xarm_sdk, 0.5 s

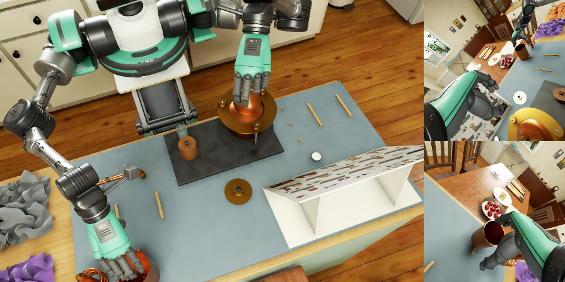R 694 -167 175, -1 1 -100, 99 14 -1, 96, tips 15 -12 123, 21 106 124, 4 106 125, -12 107 122, -28 104 102. L 480 198 343, 12 -6 -99, -87 47 -14, 37, tips 16 -20 124, 24 -73 126, 6 -73 125, -9 -40 66, -21 -39 59. Base. Camera 930 13 929, -51 11 -85, 31 95 -7
right.set_servo_cartesian([694.2, -166.8, 175.0, -179.4, -0.4, 98.1])
right.set_gripper_position(850)
right.move_thumb(14.9, -12.0, 122.7)
right.move_index(21.2, 105.5, 124.3)
right.move_middle(3.9, 106.2, 125.5)
right.move_ring(-12.2, 107.1, 121.8)
right.move_little(-28.3, 104.3, 102.3)
left.set_servo_cartesian([480.4, 198.2, 342.5, -172.0, 0.3, -118.4])
left.set_gripper_position(331)
left.move_thumb(15.6, -20.3, 124.1)
left.move_index(24.2, -72.6, 125.5)
left.move_middle(6.3, -72.9, 125.4)
left.move_ring(-9.5, -40.4, 66.1)
left.move_little(-21.3, -39.3, 59.1)
base.move(0.0, 0.0, 0.0)

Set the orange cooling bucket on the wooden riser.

right.set_servo_cartesian([739.4, -173.9, 174.6, -180.1, 0.2, 90.9])
right.set_gripper_position(848)
right.move_thumb(14.9, -12.1, 122.7)
right.move_index(21.1, 104.7, 124.8)
right.move_middle(3.8, 106.4, 125.5)
right.move_ring(-12.2, 107.3, 121.8)
right.move_little(-28.2, 104.2, 102.6)
left.set_servo_cartesian([480.4, 198.5, 342.3, -172.1, 0.2, -118.4])
left.set_gripper_position(330)
left.move_thumb(15.3, -20.0, 124.1)
left.move_middle(6.3, -72.9, 125.6)
left.move_ring(-9.5, -40.5, 66.3)
left.move_little(-20.7, -39.4, 58.9)
